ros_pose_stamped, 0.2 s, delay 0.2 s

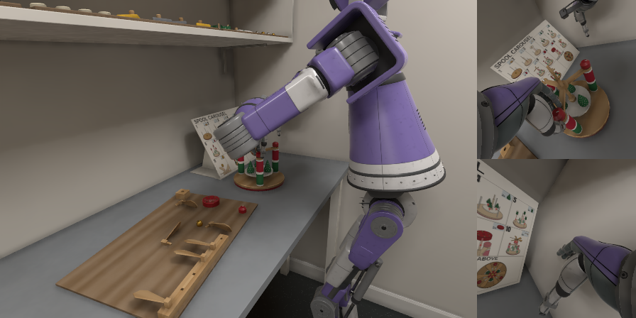R 490 -400 172, 27 -32 -91, 59 -69 42, 96, tips 15 -12 123, 21 106 124, 4 106 125, -13 107 122. L 376 -14 157, -3 -2 -100, -83 55 1, 30, tips 15 -24 124, 24 -69 126, 6 -69 125, -10 -40 66. Base. Camera -135 899 501, 53 -78 -33, -84 -54 -4
right_pose: {position: {x: 0.4898, y: -0.3996, z: 0.1722}, orientation: {x: 0.917, y: 0.336, z: 0.072, w: 0.202}}
right_gripper: {position: 0.0960}
right_thumb: {thumb_x: 0.0149, thumb_y: -0.0121, thumb_z: 0.1230}
right_index: {index_x: 0.0211, index_y: 0.1057, index_z: 0.1242}
right_middle: {middle_x: 0.0040, middle_y: 0.1063, middle_z: 0.1253}
right_ring: {ring_x: -0.0125, ring_y: 0.1067, ring_z: 0.1216}
left_pose: {position: {x: 0.3762, y: -0.0140, z: 0.1567}, orientation: {x: 0.473, y: -0.881, z: 0.004, w: 0.017}}
left_gripper: {position: 0.0295}
left_thumb: {thumb_x: 0.0146, thumb_y: -0.0245, thumb_z: 0.1242}
left_index: {index_x: 0.0237, index_y: -0.0690, index_z: 0.1258}
left_middle: {middle_x: 0.0065, middle_y: -0.0690, middle_z: 0.1253}
left_ring: {ring_x: -0.0098, ring_y: -0.0403, ring_z: 0.0657}
base: {forward: 0.0000, left: 0.0000, turn_left: 0.000}

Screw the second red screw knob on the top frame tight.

right_pose: {position: {x: 0.4899, y: -0.3998, z: 0.1719}, orientation: {x: 0.917, y: 0.336, z: 0.072, w: 0.203}}
right_thumb: {thumb_x: 0.0149, thumb_y: -0.0120, thumb_z: 0.1231}
right_index: {index_x: 0.0211, index_y: 0.1056, index_z: 0.1242}
right_ring: {ring_x: -0.0126, ring_y: 0.1067, ring_z: 0.1216}
left_pose: {position: {x: 0.3775, y: -0.0147, z: 0.1574}, orientation: {x: 0.657, y: -0.754, z: 0.003, w: 0.011}}
left_gripper: {position: 0.0296}
left_thumb: {thumb_x: 0.0146, thumb_y: -0.0243, thumb_z: 0.1242}
left_index: {index_x: 0.0237, index_y: -0.0689, index_z: 0.1258}
left_middle: {middle_x: 0.0065, middle_y: -0.0683, middle_z: 0.1253}
left_ring: {ring_x: -0.0098, ring_y: -0.0404, ring_z: 0.0657}
base: {forward: -0.0001, left: 0.0001, turn_left: 0.000}
